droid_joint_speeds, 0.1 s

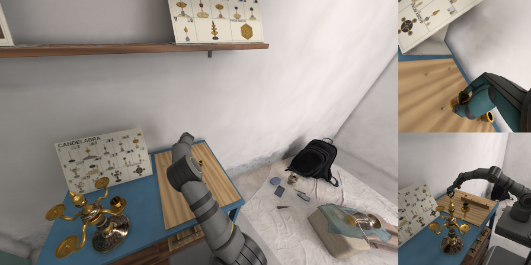R joints -26 54 -43 75 74 41 -62, 652 38 78, 0 0 -100, 95 32 0, 12, tips 13 21 105, 12 55 105, 6 37 56. Torso joints 459. Base. Camera 22 127 707, 76 -29 -59, -36 -93 0

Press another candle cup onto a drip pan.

[-0.42, -0.39, -0.04, 0.26, -0.22, 0.17, -0.11, 1.00, 0.000, 0.000, 0.000, 0.000, 0.000, 0.000, 0.000, 0.001, -0.015, 0.001, 0.000, 0.000, 0.00]
